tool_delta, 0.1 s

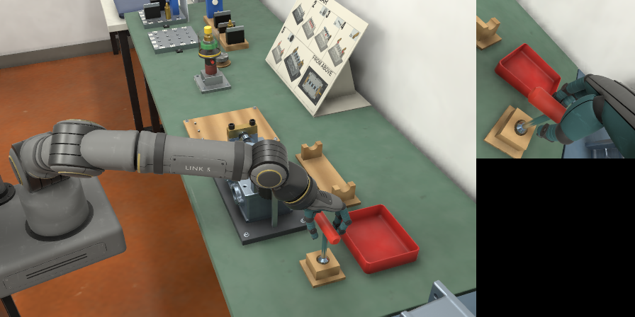R 136 680 697, 3 100 -1, 98 -2 18, 26, tips 12 20 105, 20 59 106, 6 58 105. Base. Camera 784, -2 59 81, 100 4 0

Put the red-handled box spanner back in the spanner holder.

R500500500500500500513t500493500i499505500m500507500
